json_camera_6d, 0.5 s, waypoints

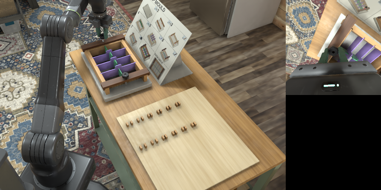R -207 -308 1563, 1 67 74, 88 35 -32, 32. Base. Camera 1084, -1 -67 -75
{"arm": {"position": [-0.207, -0.308, 1.563], "rotation": [0.472, -0.659, 0.586, 0.881, 0.347, -0.320], "gripper": 0.032}, "base": [0.000, 0.000, 0.000]}

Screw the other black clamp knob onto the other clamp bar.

{"arm": {"position": [-0.207, -0.301, 1.571], "rotation": [0.472, -0.659, 0.586, 0.881, 0.347, -0.320], "gripper": 0.000}, "base": [0.000, -0.001, 0.001]}
